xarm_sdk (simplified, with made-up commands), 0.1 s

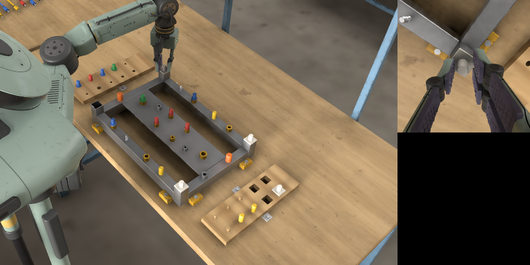R 784 167 92, 0 0 -100, -49 87 0, 23. Base. Camera -139 -736 1146, 54 42 -73, 67 -74 6
arm.set_servo_cartesian([784.4, 166.8, 92.3, 179.9, -0.1, -150.9])
arm.set_gripper_position(165)
base.move(0.0, 0.0, 0.0)

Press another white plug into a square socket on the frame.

arm.set_servo_cartesian([785.0, 166.0, 93.3, 179.9, -0.1, -150.9])
arm.set_gripper_position(187)
